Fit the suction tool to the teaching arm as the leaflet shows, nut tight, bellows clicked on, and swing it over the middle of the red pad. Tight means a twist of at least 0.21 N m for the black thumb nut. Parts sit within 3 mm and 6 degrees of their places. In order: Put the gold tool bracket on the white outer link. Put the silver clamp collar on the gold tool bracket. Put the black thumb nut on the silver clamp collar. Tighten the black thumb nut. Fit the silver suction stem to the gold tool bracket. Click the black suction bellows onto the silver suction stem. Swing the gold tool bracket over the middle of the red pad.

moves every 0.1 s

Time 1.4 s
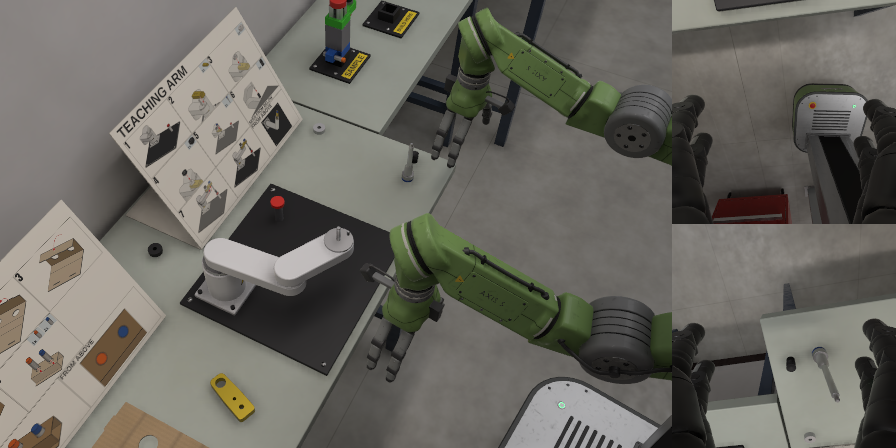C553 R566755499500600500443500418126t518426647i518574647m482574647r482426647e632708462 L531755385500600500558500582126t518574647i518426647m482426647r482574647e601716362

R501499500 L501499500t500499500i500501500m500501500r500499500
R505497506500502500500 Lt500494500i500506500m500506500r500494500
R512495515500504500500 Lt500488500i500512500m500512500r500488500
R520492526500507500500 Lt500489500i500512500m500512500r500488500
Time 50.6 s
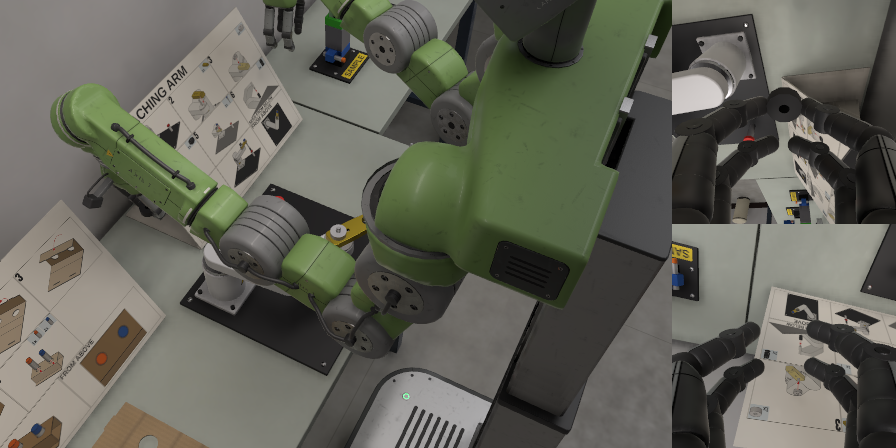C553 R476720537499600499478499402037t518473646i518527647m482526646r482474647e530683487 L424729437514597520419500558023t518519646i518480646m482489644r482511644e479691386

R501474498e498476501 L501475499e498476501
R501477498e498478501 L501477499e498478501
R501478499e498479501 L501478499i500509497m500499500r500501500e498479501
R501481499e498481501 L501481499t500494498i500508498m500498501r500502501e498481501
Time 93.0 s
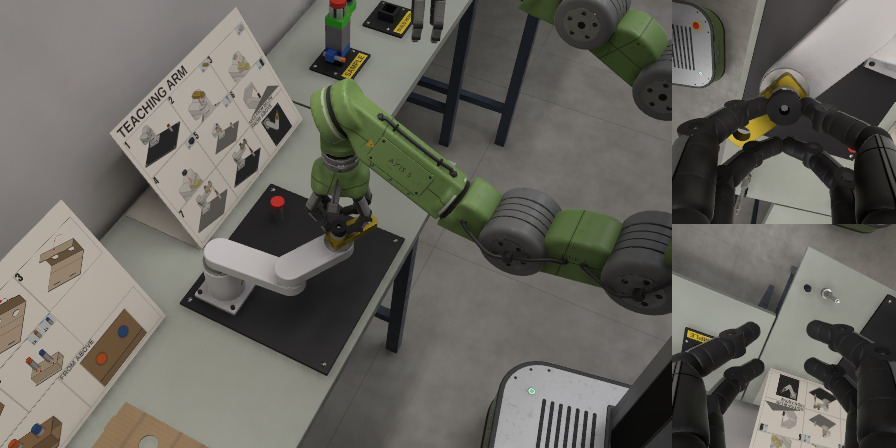C553 R545709527499600499496499400037t518473646i518527647m482526646r482474647e607669486 L504735430500600500401500517021t519518647i518481647m482493642r482505642e568694393

Lt499481492i500526489m500512494r500488494
L502499499500502500500i501527488
L504499498500512500500m500512494r500488494
L505499498500522500500
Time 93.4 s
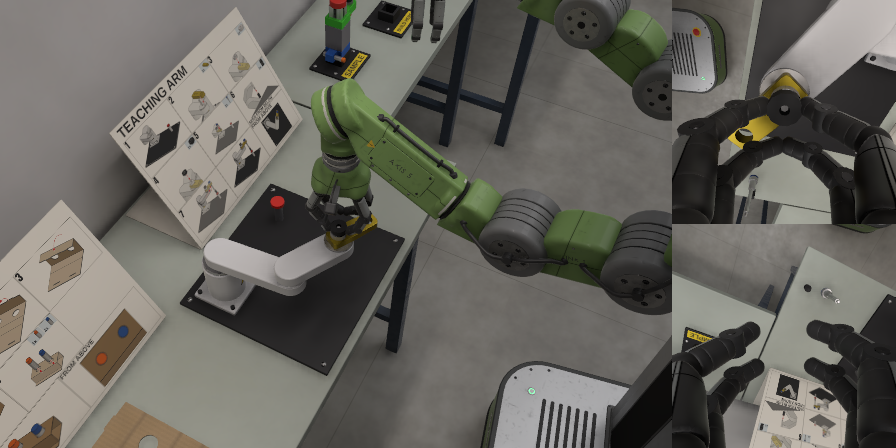C553 R545709527499600499496499400037t518473646i518527647m482526646r482474647e607669486 L505735430500600500404500527021t519518647i518482647m482494642r482505642e568695393

L505499497500527500500
L505499497500526500500
L504499498500517500500
Li501526488m500511494r500489494
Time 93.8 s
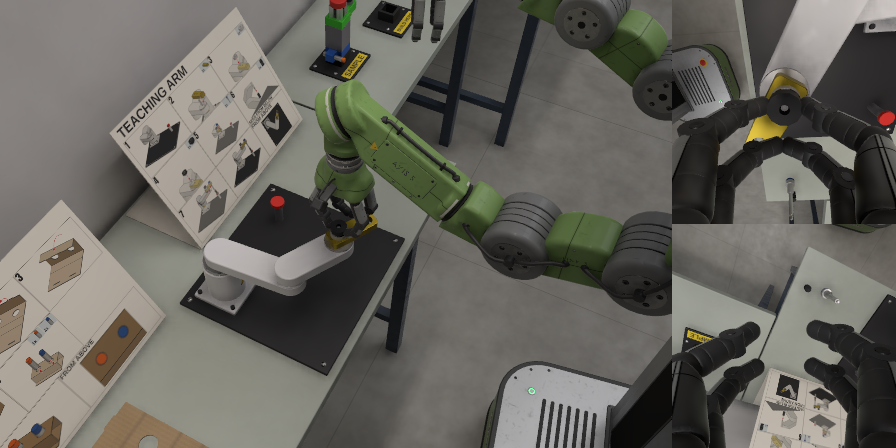C553 R545709527499600499496499400037t518473646i518527647m482526646r482474647e607669486 L506735430500600500416500553021t519518647i518481647m482494642r482505642e569696392

hold
hold
hold
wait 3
L503498498500508500500
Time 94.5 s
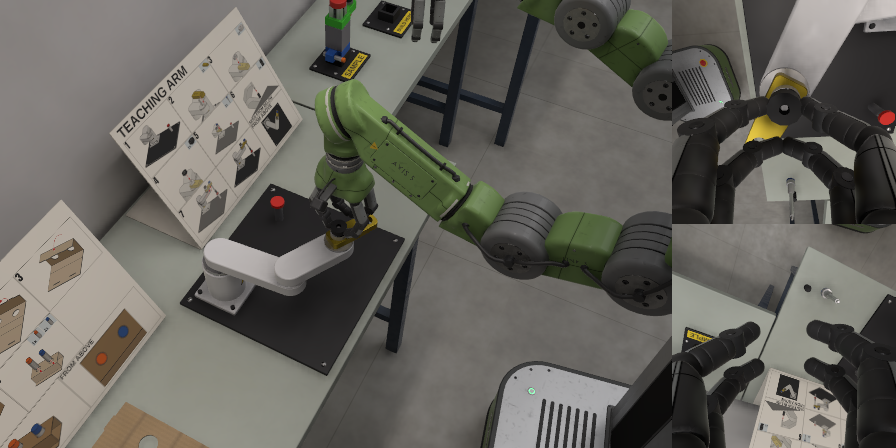C553 R545709527499600499496499400037t518473646i518527647m482526646r482474647e607669486 L506735430500600500416501554021t519518647i518481647m482494642r482505642e569696392

L504498497500515500500e502498499
L504499497500518500500
L504499497500516500500i501526488m500512494
L503499497501511500500i501527488
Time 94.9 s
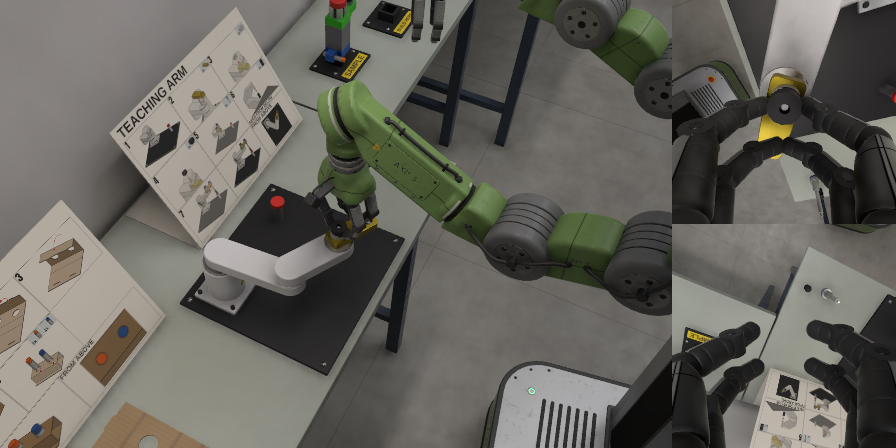C553 R545709527499600499496499400037t518473646i518527647m482526646r482474647e607669486 L507735429500600500430501571021t520518647i518481647m482494642r482505642e570696392

Li501526488
Li502527488
Li502526488
Lt499485494i501520492m500509496r500491496
Lt500495499i500507498m500503499r500497499
Lt500501500i500499500m500499500r500501500
